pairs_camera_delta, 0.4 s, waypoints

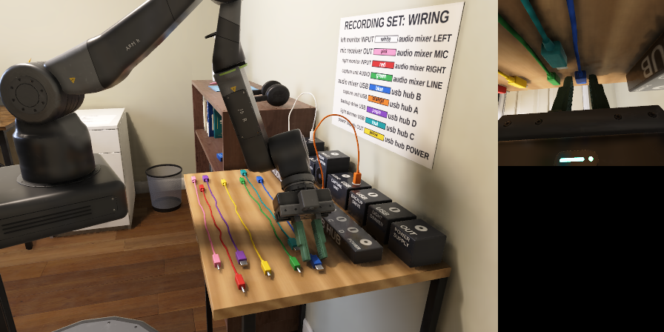R 123 165 649, 15 90 -41, 97 -7 21, 23. Base. Camera 1153, 0 -94 -34

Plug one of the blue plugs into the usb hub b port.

position x=+0 y=-3 z=-1 rotation rx=+0.3 ry=+0.0 rz=+0.1 grip=-23
